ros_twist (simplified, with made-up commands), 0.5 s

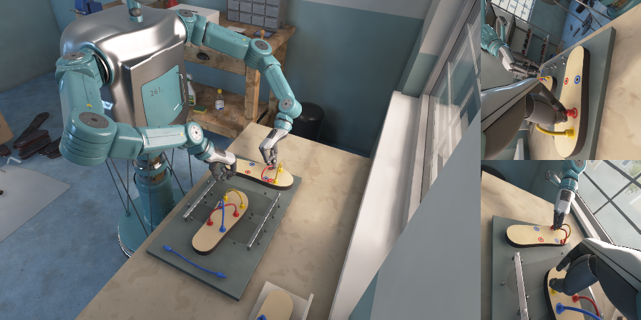R 442 -111 107, 0 0 -100, 77 64 0, 10, tips 15 29 124, 16 64 126, 6 44 74. L 544 71 62, 33 -23 -92, 48 87 -4, 0, tips 10 -44 124, 17 -51 125, 6 -45 63. Base. Camera 806 -745 817, -33 68 -65, 89 46 3

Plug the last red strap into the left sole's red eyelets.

right_twist: {linear: {x: 0.000, y: 0.000, z: 0.000}, angular: {x: 0.00, y: 0.00, z: 0.00}}
right_gripper: {position: 0.010}
right_thumb: {thumb_x: 0.000, thumb_y: 0.000, thumb_z: 0.000}
right_index: {index_x: 0.000, index_y: 0.000, index_z: 0.000}
right_middle: {middle_x: 0.000, middle_y: 0.000, middle_z: 0.000}
left_twist: {linear: {x: -0.008, y: 0.005, z: 0.018}, angular: {x: -0.12, y: -0.28, z: 0.00}}
left_gripper: {position: 0.009}
left_thumb: {thumb_x: 0.000, thumb_y: 0.060, thumb_z: 0.013}
left_index: {index_x: -0.009, index_y: -0.060, index_z: 0.013}
left_middle: {middle_x: 0.000, middle_y: 0.005, middle_z: 0.019}
cmd_vel: {linear: {x: 0.000, y: 0.000}, angular: {z: 0.000}}
